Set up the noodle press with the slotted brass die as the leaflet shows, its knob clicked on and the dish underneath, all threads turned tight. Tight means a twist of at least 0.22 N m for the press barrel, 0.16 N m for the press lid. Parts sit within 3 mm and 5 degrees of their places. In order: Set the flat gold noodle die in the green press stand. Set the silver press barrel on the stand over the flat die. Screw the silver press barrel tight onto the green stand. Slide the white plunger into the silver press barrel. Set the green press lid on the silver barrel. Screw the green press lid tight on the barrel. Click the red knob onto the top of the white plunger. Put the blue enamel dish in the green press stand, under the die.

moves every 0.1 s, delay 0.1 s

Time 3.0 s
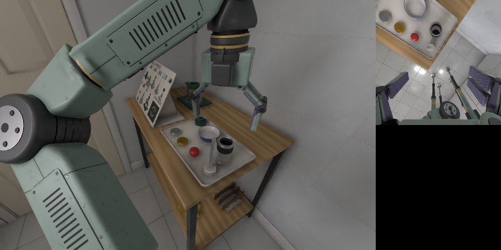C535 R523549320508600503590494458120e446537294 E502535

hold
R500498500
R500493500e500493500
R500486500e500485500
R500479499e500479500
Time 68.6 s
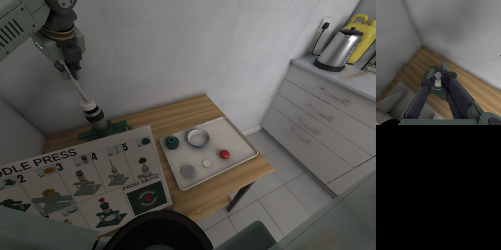C547 R414556350452582531553499585011e414540252 E474547

R499510500
R500514500
R501518500
R500526500
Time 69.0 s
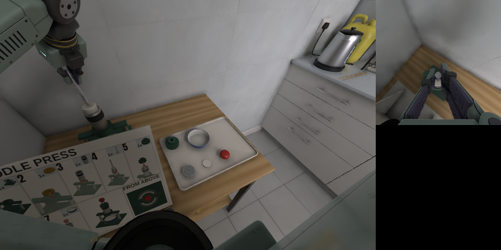C547 R413561350452582531553499585011e413543251 E474547

R500532500
R500532500
R500531500
R500527500
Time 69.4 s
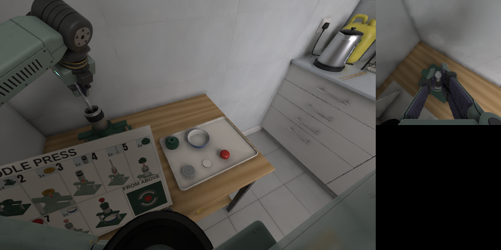C547 R413574350451582531553499585011e410549250 E474547

R500521500
R500514500
R500508500
R500504500
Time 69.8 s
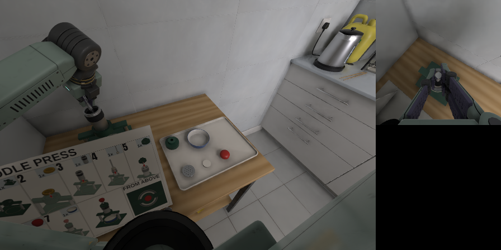C547 R413582350452582531553499585011e409552249 E474547

hold
hold
R500500500500500500519
hold
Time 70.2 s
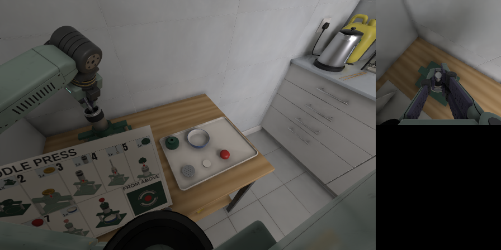C547 R413583350452582531553499585011e409552249 E474547

hold
hold
hold
hold
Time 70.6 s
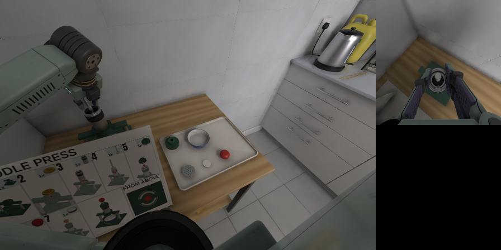C547 R413583350452582531553499585030e409552249 E474547

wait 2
R503491498500500500540
R507482496499501500540
R517480493494507499540
R527486492487516498540
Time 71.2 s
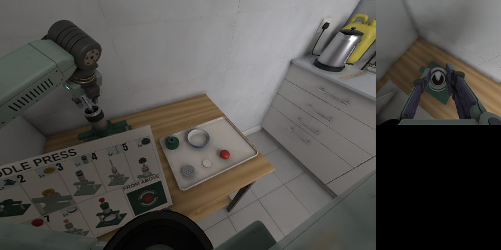C547 R416578349452582531555500584041e410549250 E474547

R536503493480526497540
R543519494476533495500e500507521
R547529496476538493500e499514525
R547532498478538491500e502505522
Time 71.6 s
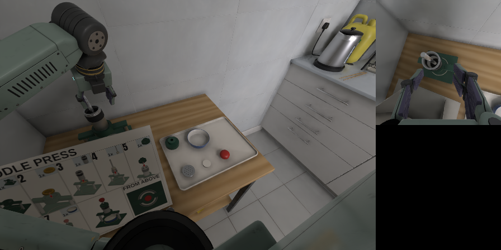C547 R432581346468592521584517552076e411550257 E474547

R547535500481537491500e503505523
R545533502485532491500
R539530503489525491500
R532525503493519493500
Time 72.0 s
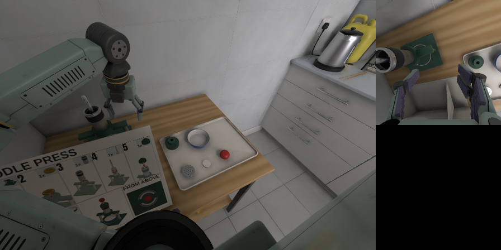C547 R451595346488599507599512500085e412555268 E474547

R517514502497510496500
hold
R500500500
hold
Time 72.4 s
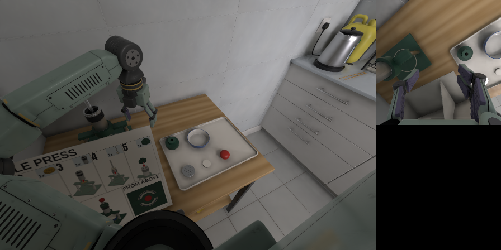C547 R458600347493600504599507486085e412557271 E474547

hold
R500500500e502487495
Re505474491
Re508468490
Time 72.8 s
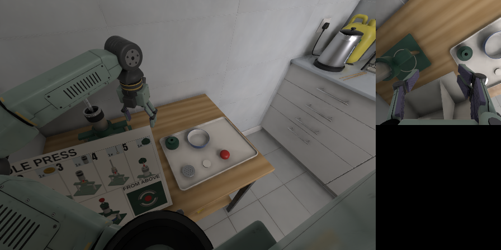C547 R458600347493600504599507487085e413552269 E474547

Re509469490
Re510471491
hold
hold
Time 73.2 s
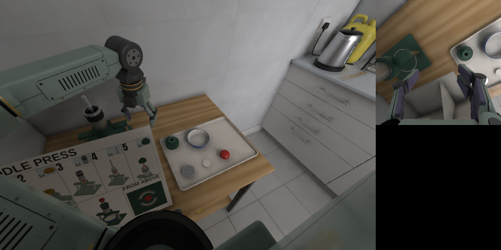C547 R458600347493600504599507487085e417541266 E474547

hold
R510508502499504499500e496515510
R522517503498508497500e496525520
R530526504497510497500e499523524
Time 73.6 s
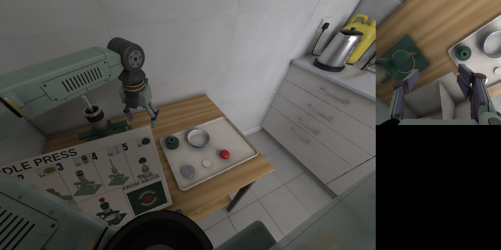C547 R462603348496600503598505481085e416547270 E474547

R534530505497509497500e504517527
R537532504498507497500
R535534503499505498500
R529532503500503499500
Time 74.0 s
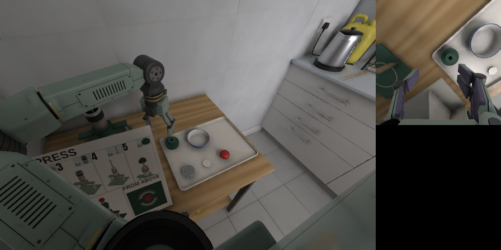C547 R477617349499600500596501470085e418553281 E474547

R523530502
R514525500
R507519500
R503510500
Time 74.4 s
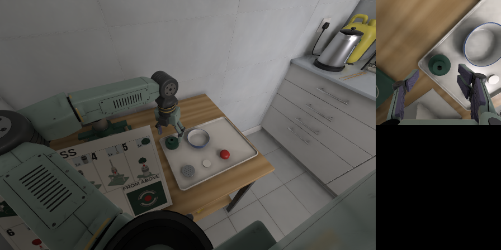C547 R484628350499600500595501469085e420558287 E474547

hold
hold
hold
Re501495499
Re504483498
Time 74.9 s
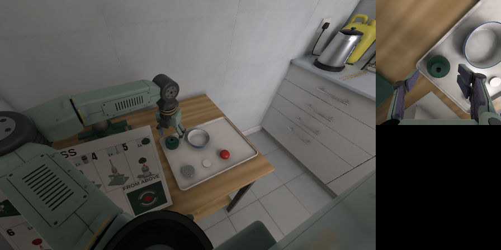C547 R484629350500600500595500469085e420557287 E474547

Re508471497
Re511468497
Re512469497
Re510477498
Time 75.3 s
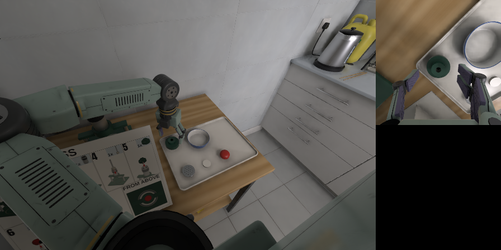C547 R484629350499600500595501469085e424545286 E474547

hold
hold
R500508500500501499496e495512502
R500517500e491525505
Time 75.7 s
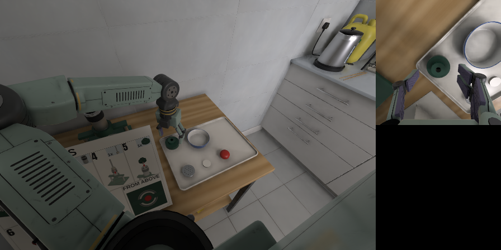C547 R484629350500600500595500469085e425544286 E474547

R500521500500500500500e490530506
R500520500e492529505
R500516500e495521504
R500511500e498510502
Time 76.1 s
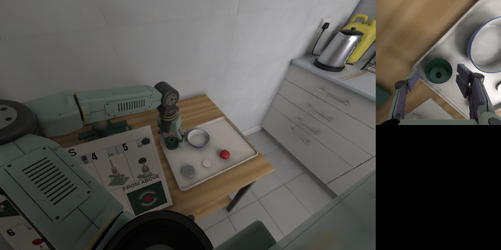C547 R484637350500600500595500469081e421555288 E474547

hold
hold
R501500500
hold
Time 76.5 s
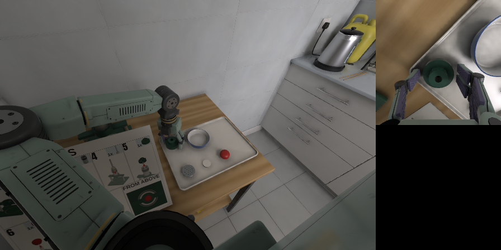C547 R484640350500600500595500469081e421556289 E474547

R500500500500500500477
hold
hold
hold
hold
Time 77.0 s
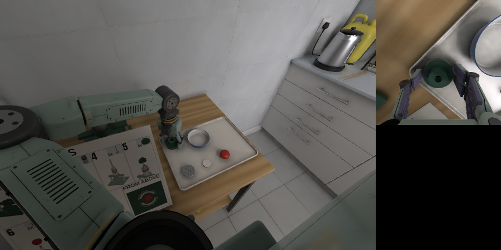C547 R484639350500600500595500469064e421556289 E474547

hold
hold
hold
R500500500500500500490e502493500
Re507481501
